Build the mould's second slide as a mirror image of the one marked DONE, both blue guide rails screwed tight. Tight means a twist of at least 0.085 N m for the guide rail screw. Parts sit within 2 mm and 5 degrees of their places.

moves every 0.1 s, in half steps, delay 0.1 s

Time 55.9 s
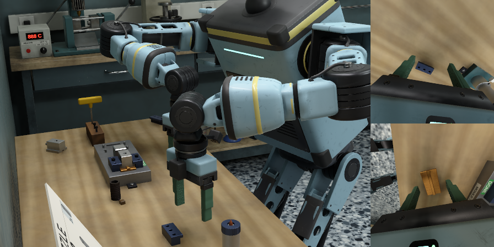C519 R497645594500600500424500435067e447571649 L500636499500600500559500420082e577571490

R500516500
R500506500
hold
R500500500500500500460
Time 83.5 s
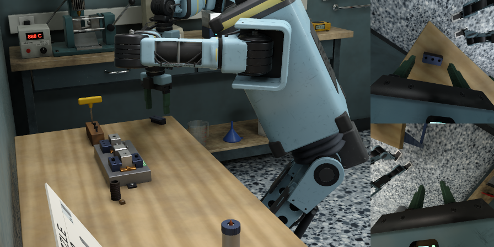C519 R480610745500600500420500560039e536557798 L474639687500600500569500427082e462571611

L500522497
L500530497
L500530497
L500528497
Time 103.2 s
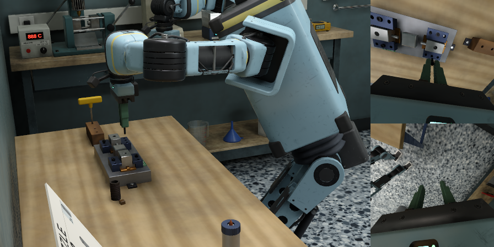C519 R480610745500600500420500560039e536557798 L454625611500600500469500595009e488563541

hold
L500512500
L501522498
L501522498
L500518497
L500514500
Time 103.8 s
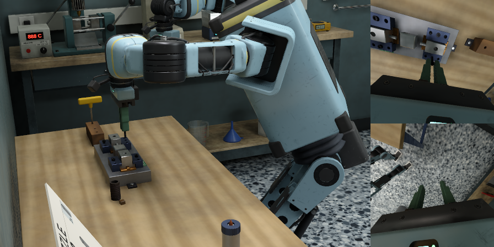C519 R480610745500600500420500560039e536557798 L454629611500600500469500595009e487565541

L500512500
hold
hold
hold
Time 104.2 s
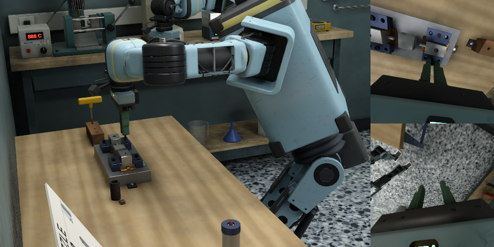C519 R480610745500600500420500560039e536557798 L454631611500600500469500595009e487566541

L500508500
L500518500
L500522500
L500520500
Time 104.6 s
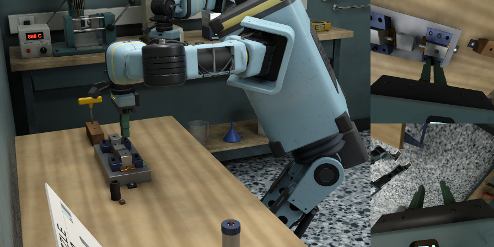C519 R480610745500600500420500560039e536557798 L454634611500600500469500595009e487567542

L500512500
hold
hold
L500504500500500500512
hold
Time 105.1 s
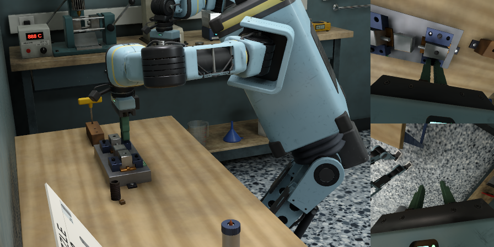C519 R480610745500600500420500560039e536557798 L454635611500600500469500595011e487567542

hold
hold
L500492500
L500478500
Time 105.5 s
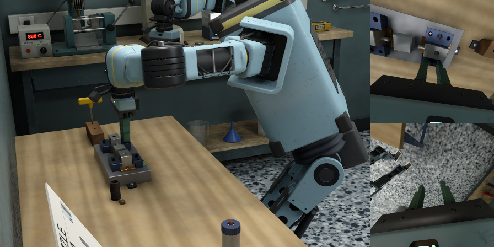C519 R480610745500600500420500560039e536557798 L454635611500600500469500595021e487567542

L496460505500500500523e499478502
L490444515
L477442535
L457452564
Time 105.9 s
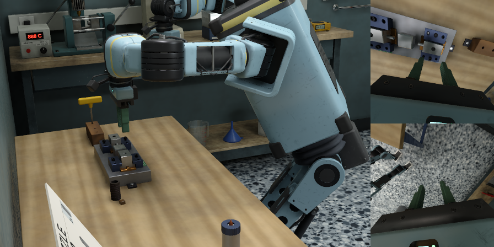C519 R480610745500600500420500560039e536558798 L451625614500600500469500595044e485562545

L444466584
L439470593
L439472593
L438472595e453480602
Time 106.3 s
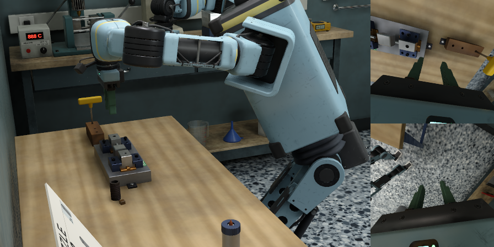C519 R480610745500600500420500560039e536558798 L439618634500600499469501595044e472558563

L438470595e460480606
L437468596502500501500
L442472587
L450476575
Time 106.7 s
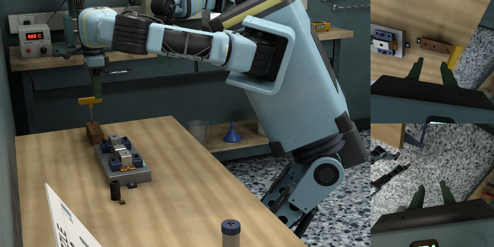C519 R480611745500600500420500560039e536557798 L426611654500600500469500595044e465555586

L462490555
L481512528500500500500
L492520509
L497512500
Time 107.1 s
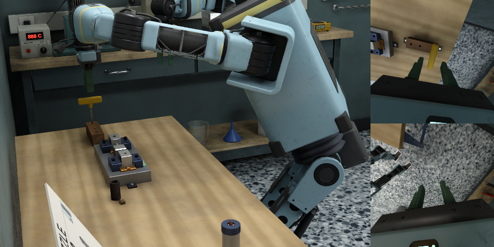C519 R480611745500600500420500560039e536557798 L421612662500600500469501595044e464557597

hold
hold
L500500500
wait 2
L500514500
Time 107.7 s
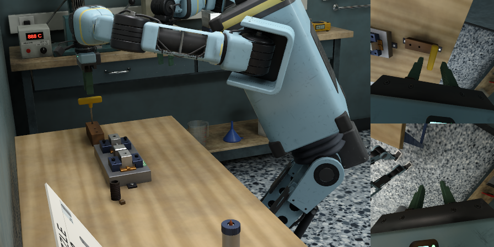C519 R480610745500600500420500560039e536557798 L421612662500600500469500595044e463557596

L500530500
L500540500
L500540500
L500538500
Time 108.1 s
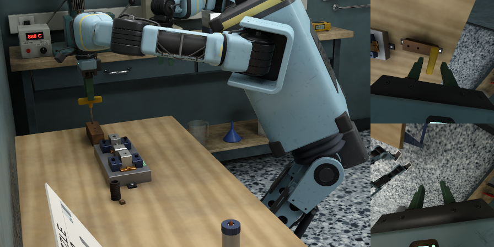C519 R480610745500600500420500560039e536557798 L421620662500600500469500595044e463560596

L500536500
L500534500
L500528500
L500516500
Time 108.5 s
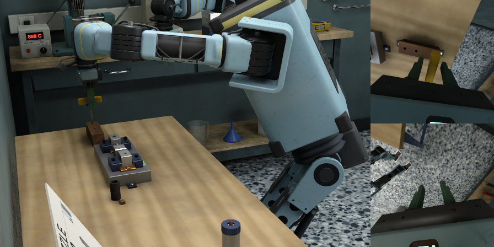C519 R480610745500600500420500560039e536557798 L421626662500600500469500595044e462564596

hold
hold
L500500500500502500460
L500500500500502500460
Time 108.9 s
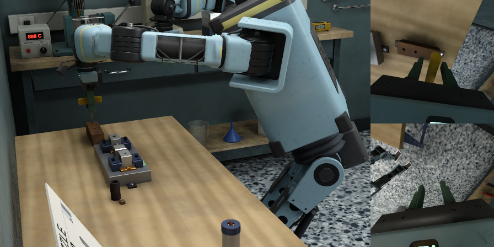C519 R480610745500600500420500560039e536557798 L421627662500600500469500595037e462564596

L500500500500500500463
hold
hold
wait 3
L500486500
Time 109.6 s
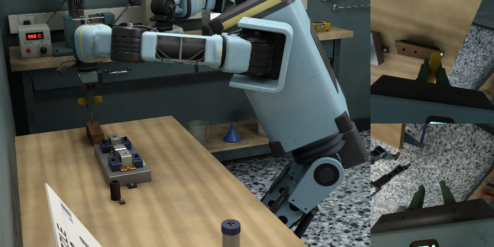C519 R480610745500600500420500560039e536557798 L421627662500600500469500595017e462564596

L500472500
L500456500
L503450497500498500500
L514450478500482500500
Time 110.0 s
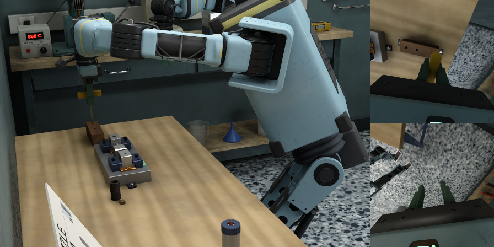C519 R480610745500600500420500560039e536557798 L421619661500600500469500595017e463560596

L530458454500464500500e512466444
L548468428500444500500e523466414
L562480405500428500500e531474392
L568486395501418498500e542480383
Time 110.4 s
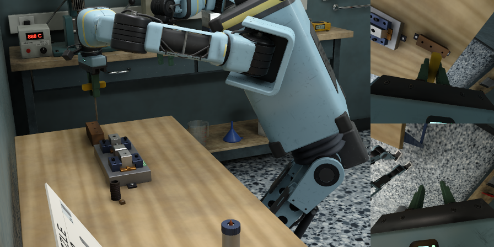C519 R480610745500600500420500560039e536557798 L430612647499600500435500576017e467554578

L570488394501416498500e552486383
L571488395500416497500e560490390
L571484395500416497500
L563482404500424497500
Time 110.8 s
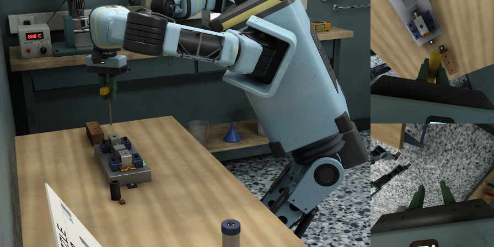C519 R480610745500600500420500560039e536557798 L445609624499600500403499524017e480552554

L553486419498436499500
L536498444498456499500
L519514469498476499500
L508520488498490499500
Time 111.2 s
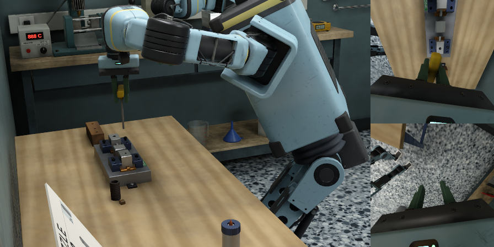C519 R480610745500600500420500560039e536557798 L453609611500600500400500490017e489554542

L503520497500496500500
L500512500
hold
hold
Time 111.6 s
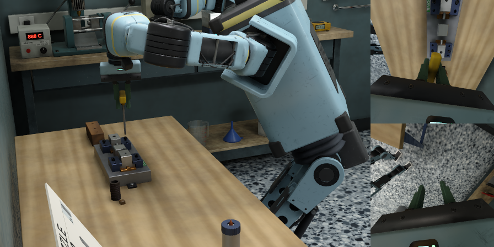C519 R480610745500600500420500560039e536557798 L454612611500600500401500488017e489555542

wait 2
L500504497500496500505
L498508496500494500500
L500510497
L500508500500498500500
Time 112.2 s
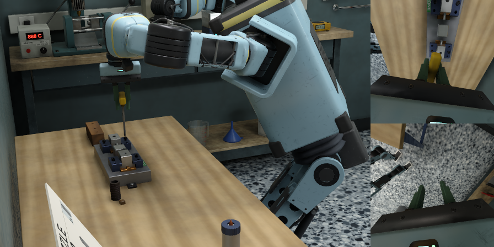C519 R480610745500600500420500560039e536557798 L453613611500600500401500486018e489556542

L500506500
L500506500500506500500
L500504500500544500500e501500498
L498504499500586500500
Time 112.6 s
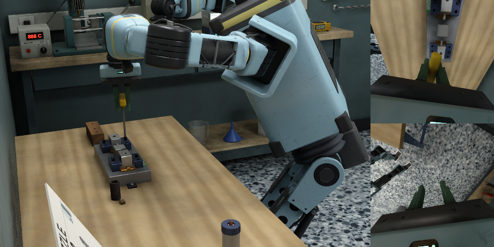C519 R480610745500600500420500560039e536557798 L454614611500600500400500498018e489556541

L498504499500608500500
L500504500499612502500e499502502
L500502500499612502500
L500500500499610502500
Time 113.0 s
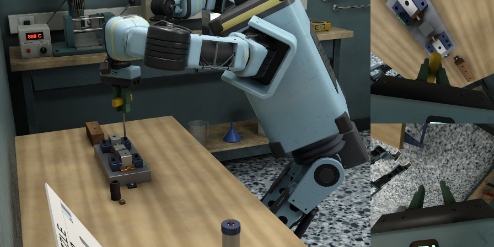C519 R480610745500600500420500560039e536558798 L454614611500600500429500571018e489557541

L498500499500610500500
L498500499500610500500e500500500
L500500497499612502500
L500500500499612502500
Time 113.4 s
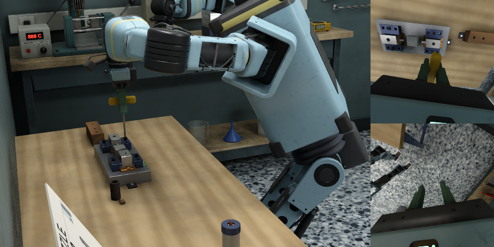C519 R480610745500600500420500560039e536557798 L453614611500600500503500600018e489558541

L500500500499612502500
L498500499499612502500e499502502
L500500497499612502500
L498500499499610502500
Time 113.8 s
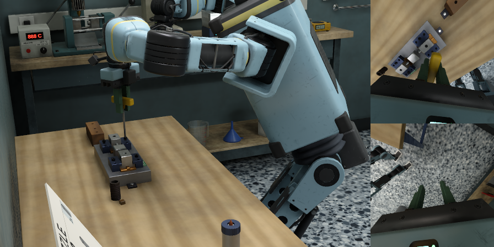C519 R480610745500600500420500560039e536557798 L453614611500600501575500566018e489560541

L500500500497610500500
L500500500497610500500e497498503
L501500498497612500500
L500500497500612500500
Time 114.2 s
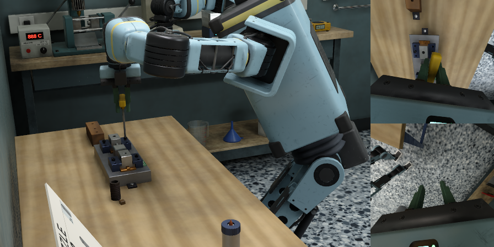C519 R480610745500600500420500560039e536557798 L454614611500600500599500490018e489561541

L500500497500610500500
L498500499497610500500e497500503
L500500500497612500500
L500500500499612502500
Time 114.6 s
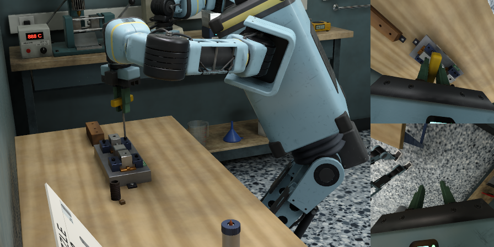C519 R480611745500600500420500560039e536557798 L453614611500600500561500420018e488562541

L501500498499610502500
L500500497500610500500e502498501
L498500499498610499500
L500498500497604500500
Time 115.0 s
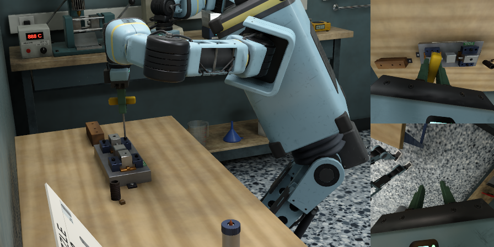C519 R480611745500600500420500560039e536558798 L453614611500600501484501401018e489563541

L500492500497566500500
L501486498500518500500
L501488498500460500500
L500496500500414500500
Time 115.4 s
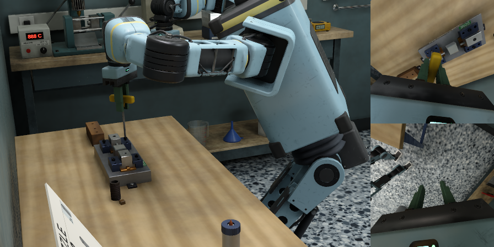C519 R480610745500600500420500560039e536558798 L454612610500600500468500405018e488563541

L499500502500392500500e499490504
L499500502500388500500
L502500501500390500500
L501502498501390498500e503494500
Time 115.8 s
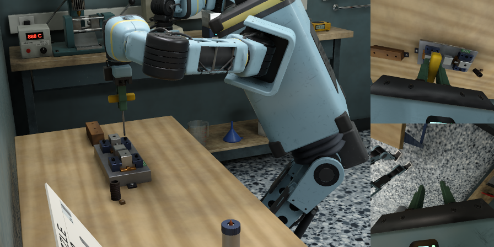C519 R480611745500600500420500560039e536557798 L453612611500600499546499411018e488562541

L500500500502390501500
L500498500502390501500
L500498500500390500500
L500500500501388498500e502490501
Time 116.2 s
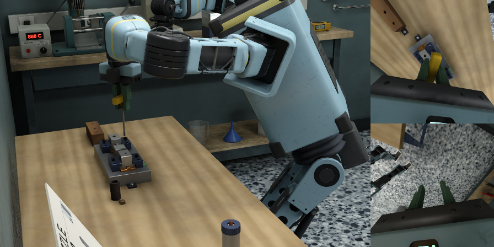C519 R480610745500600500420500560039e536558798 L453612610500600500596500472018e489561541

L500500500500388500500
L500500500500390500500
L500502500500390500500
L500500500502388501500e504492498
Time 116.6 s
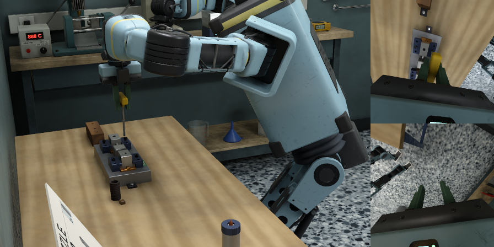C519 R480611745500600500420500560039e536557798 L453613611500600500586500551018e489560541

L500498500500388500500
L500498500500390500500
L500500500500390500500
L500500500500390500500e502490501
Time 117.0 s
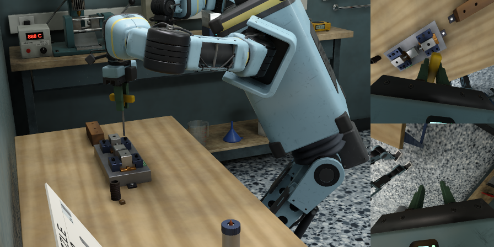C519 R480610745500600500420500560039e536557798 L453612611500600500521500598018e489559541

L500500500501388498500
L502500501500388500500
L502500501500388500500e502490501
L500500500500390500500
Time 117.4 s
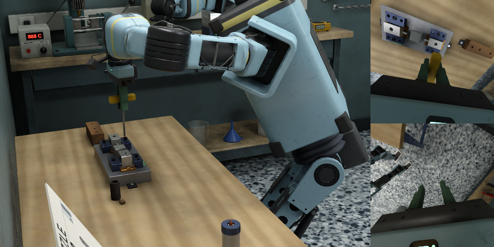C519 R480610745500600500420500560039e536557798 L454613611500600500443500582018e489557542

L500498500500390500500
L500500500501388498500
L500500500503388500500e504494498
L500500500500396500500
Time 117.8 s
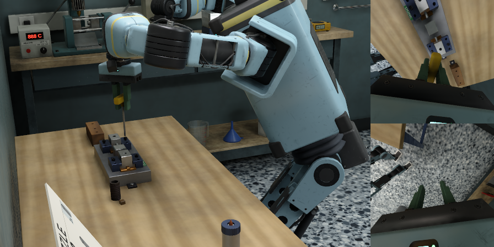C519 R480611745500600500420500560039e536557798 L453613611500600500401500514018e490556541

L500498500500434500500
L500500500
L500500500500496500500
hold
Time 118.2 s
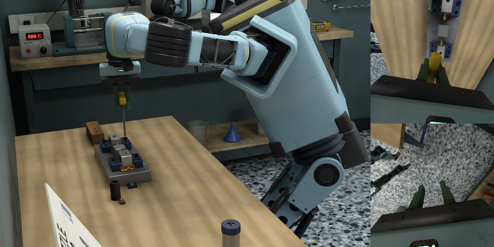C519 R480610745500600500420500560039e536557798 L454612611500600500401500485018e490555542

hold
L499502502
L500504503
L500508503
L500510500500508500500
L500508500500546500500
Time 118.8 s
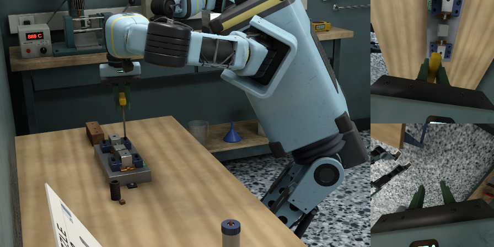C519 R480610745500600500420500560039e536557798 L453614611500600500401500486018e489556542

L500504500500586500500e500502500
L500500500500606500500
L500500500500610500500
L498500499499610502500e500506497
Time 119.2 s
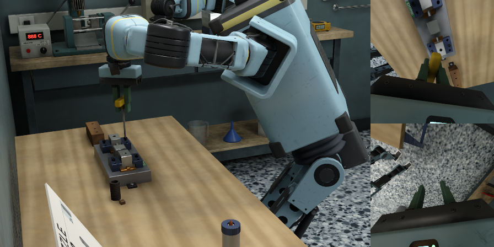C519 R480611745500600500420500560039e536558798 L454614611500600500411500546018e489557542

L498500499499610502500
L498500499499610502500e500500500
L498500499499610502500
L498500499500612503500
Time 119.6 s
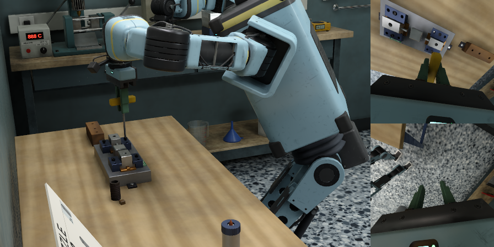C519 R480611745500600500420500560039e536558798 L454614611501600500472500596018e489558542

L498500499502612501500
L499500502500612500500e499500502
L499500502499610502500
L500500500499610502500
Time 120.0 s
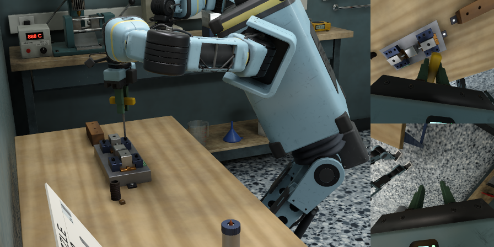C519 R480610745500600500420500560039e536558798 L453614611501600500552500586018e488559542

L498500499502612501500
L498500499502612501500e503502497
L500500500499610502500
L500500500499612502500
